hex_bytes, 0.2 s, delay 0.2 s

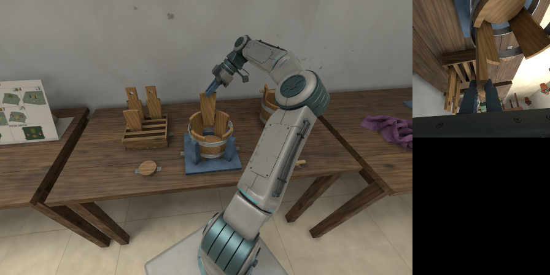R 8 399 667, -63 76 -16, 12 -11 -99, 11. Base. Camera 678, 0 71 70, 100 0 0

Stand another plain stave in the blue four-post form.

8C57EB8EC8077FE7FAFFF800800800
